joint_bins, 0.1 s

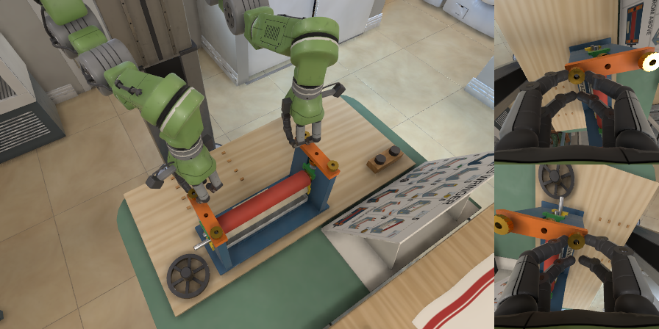R joints -10 -6 81 40 113 156 -72, 520 -120 231, 0 0 -100, -97 -26 0, 20, tips 18 -18 147, 18 18 147, -18 10 144, -18 -10 144. L joints -7 -9 89 34 118 149 -67, 519 145 233, 0 0 -100, 98 -22 0, 19, tips 18 17 146, 18 -18 147, -18 -6 144, -18 8 143. Torso joints 831. Base. Camera 851 -181 800, -48 26 -83, 51 86 -3

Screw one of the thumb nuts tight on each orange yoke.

128 131 126 124 136 119 178 10 128 128 128 128 128 128 128 129 128 128 128 128 129 125 125 135 126 131 82 9 128 128 128 128 127 128 128 127 129 128 129 129 131 128 128 128
